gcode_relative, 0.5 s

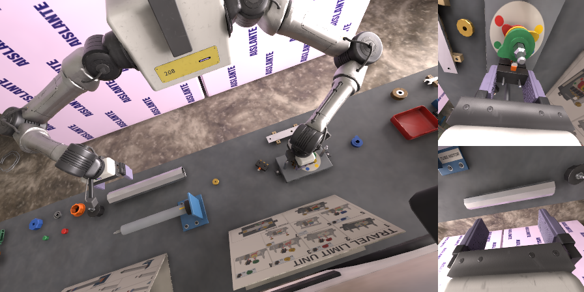R 315 -371 223, 0 0 -100, 0 -100 0, 94. L 418 265 76, -1 0 -100, 100 0 -1, 48. Base. Camera 659 24 851, -46 -3 -89, 28 94 -18

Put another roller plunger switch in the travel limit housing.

T2 G91 G1 X-0.1 Y0.3 Z-2.4 A0.0 B0.1 C-0.5 S63.3
